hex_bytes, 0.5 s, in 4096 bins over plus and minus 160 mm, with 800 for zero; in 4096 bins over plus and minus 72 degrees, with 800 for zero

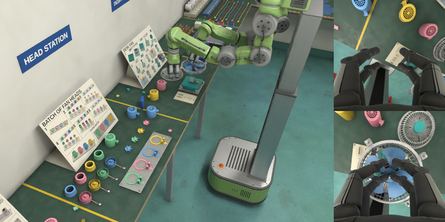R 187 1010 1712, -28 96 4, 14 0 99, 10, tips 18 -13 147, 18 13 147, -18 10 145, -18 -11 145. L 60 976 1512, 0 100 0, -13 0 99, 39, tips 18 28 146, 18 -27 147, -18 -28 146, -18 28 147. Base. Camera 1197, 2 64 77, 100 -3 0

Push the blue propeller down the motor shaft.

8748046B2800800800CF78007A87FF80085E7FE80088480E80077B80E80D807809800800800B00800800800800800800800800800800800800800800800
